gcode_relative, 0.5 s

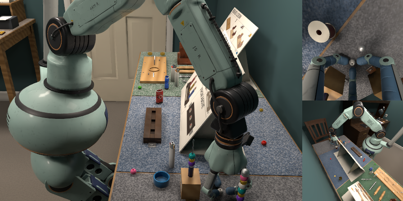R 236 -512 8, 0 0 -100, -16 -99 0, 23, tips 0 -19 132, 17 10 132, -17 10 132. Base. Camera -106 -951 548, 30 83 -47, 94 -34 0

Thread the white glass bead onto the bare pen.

G91 G1 X-0.2 Y0.1 Z-8.4 A0.0 B0.0 C0.0 S21.4
M100 (thumb) 0.0 2.5 -0.1
M100 (index) -2.0 -1.1 0.0
M100 (middle) 1.6 -0.3 -0.1
